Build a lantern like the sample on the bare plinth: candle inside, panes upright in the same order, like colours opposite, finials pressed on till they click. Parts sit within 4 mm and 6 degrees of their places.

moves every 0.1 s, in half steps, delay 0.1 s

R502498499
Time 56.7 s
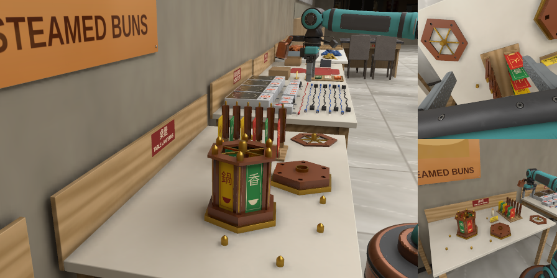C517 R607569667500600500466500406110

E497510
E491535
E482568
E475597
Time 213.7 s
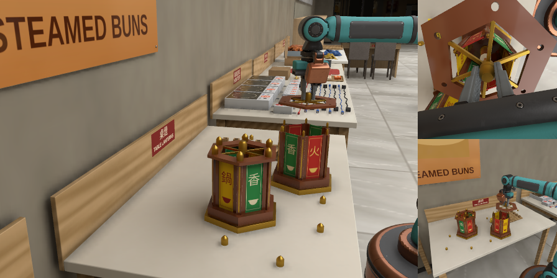C517 R589577599500600501600499505023

R483550449
R493546476
R499528492
R502512498
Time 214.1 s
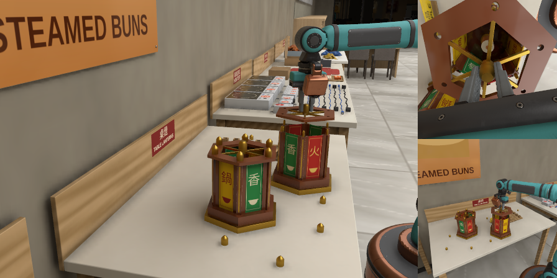C517 R586585590501600500600499506023

hold
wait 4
R504496502
hold
hold
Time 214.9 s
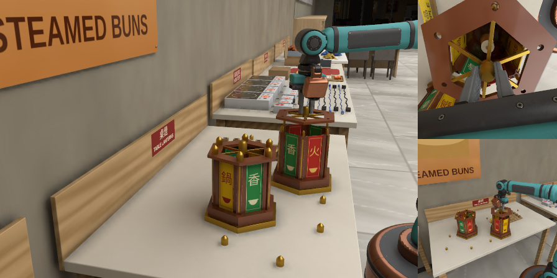C517 R586586590500600500600500506023

R502498502
R502498502
hold
R504498500
R504508500
R502518502
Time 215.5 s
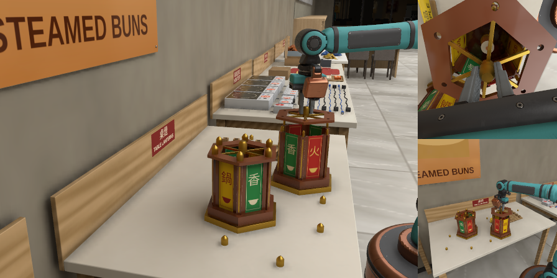C517 R586586590500600500600500506023

R502524502
R502524502
R502522500
R502518500
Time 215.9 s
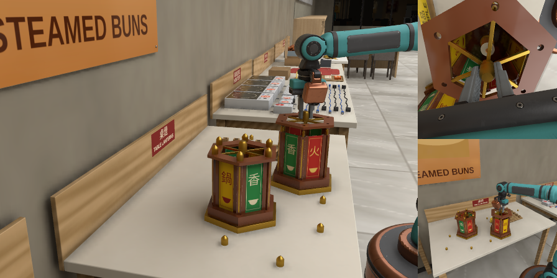C517 R586591590501600500600499506023

R502516500
R504514500
R502508500
R502502500
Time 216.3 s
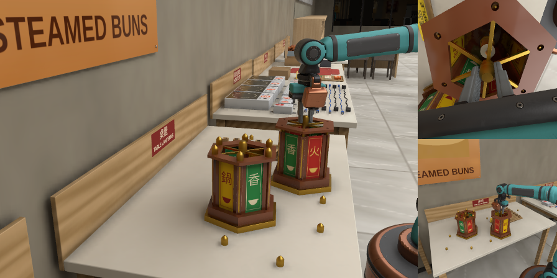C517 R586594590501600500600499506023

hold
hold
R502504500
R502510500
R502512500
